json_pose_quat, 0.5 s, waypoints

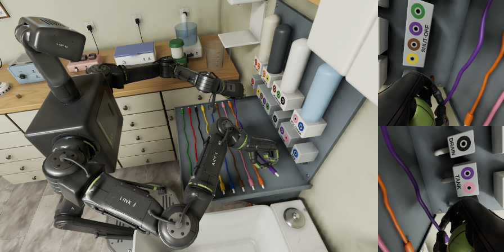R 621 -201 67, 28 -56 -78, 95 26 15, 0, tips 17 37 106, 19 53 108, 6 46 62, -11 43 55, -22 42 50. L 612 188 67, 25 57 -79, -96 26 -12, 0, tips 18 -38 107, 19 -53 109, 7 -46 62, -11 -43 56, -22 -42 50. Base. Camera 363 -544 676, 2 70 -72, 99 -12 -9
{"right": {"position": [0.621, -0.201, 0.067], "rotation": [0.303, 0.590, 0.735, -0.140], "gripper": 0.000, "thumb": [0.017, 0.037, 0.106], "index": [0.019, 0.053, 0.108], "middle": [0.006, 0.046, 0.062], "ring": [-0.011, 0.043, 0.055], "little": [-0.022, 0.042, 0.050]}, "left": {"position": [0.612, 0.188, 0.067], "rotation": [0.290, -0.588, 0.739, 0.151], "gripper": 0.000, "thumb": [0.018, -0.038, 0.107], "index": [0.019, -0.053, 0.109], "middle": [0.007, -0.046, 0.062], "ring": [-0.011, -0.043, 0.056], "little": [-0.022, -0.042, 0.050]}, "base": [0.000, 0.000, 0.000]}

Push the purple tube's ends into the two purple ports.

{"right": {"position": [0.587, -0.179, 0.094], "rotation": [0.318, 0.442, 0.835, -0.080], "thumb": [0.018, 0.047, 0.101], "index": [0.021, 0.043, 0.102], "middle": [0.007, 0.046, 0.062], "ring": [-0.010, 0.043, 0.056], "little": [-0.021, 0.042, 0.051]}, "left": {"position": [0.587, 0.156, 0.093], "rotation": [0.308, -0.442, 0.838, 0.088], "thumb": [0.019, -0.048, 0.101], "index": [0.021, -0.042, 0.102], "ring": [-0.011, -0.043, 0.055]}}
